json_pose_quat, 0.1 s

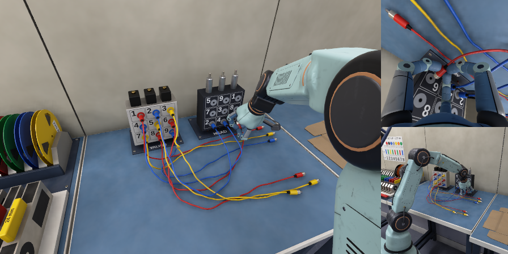R 554 -163 40, 45 1 -89, -21 97 -10, 9, tips 0 -15 134, 9 8 131, -5 9 131. Base. Head -18 38. Camera 76 183 488, 75 -24 -62, -31 -95 0
{"arm": {"position": [0.554, -0.163, 0.040], "rotation": [0.231, -0.116, 0.966, -0.022], "gripper": 0.009, "thumb": [0.000, -0.015, 0.134], "index": [0.009, 0.008, 0.131], "middle": [-0.005, 0.009, 0.131]}, "base": [0.000, 0.000, 0.000], "head": [-0.314, 0.664]}

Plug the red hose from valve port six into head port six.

{"arm": {"position": [0.556, -0.164, 0.040], "rotation": [0.232, -0.121, 0.965, -0.024], "gripper": 0.000, "thumb": [0.000, -0.007, 0.129], "index": [0.006, 0.004, 0.128], "middle": [-0.003, 0.003, 0.128]}}
